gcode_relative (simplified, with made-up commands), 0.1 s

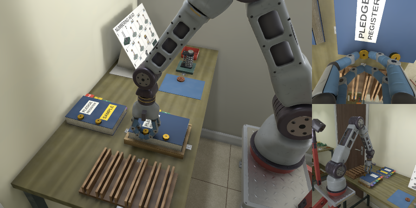R 722 41 81, -1 7 -100, -99 -14 0, 19, tips 18 -17 147, 18 18 147, -18 6 142, -18 -6 142. Base. Camera 548 630 747, 18 -74 -65, -96 -27 5

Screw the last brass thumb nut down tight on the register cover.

G91 G1 X0.0 Y0.0 Z0.0 A0.0 B0.0 C1.6 S19.8
M100 (thumb) 0.0 -2.0 0.5
M100 (index) 0.0 3.0 0.5
M100 (middle) 0.0 1.5 0.5
M100 (ring) 0.0 -1.5 0.5
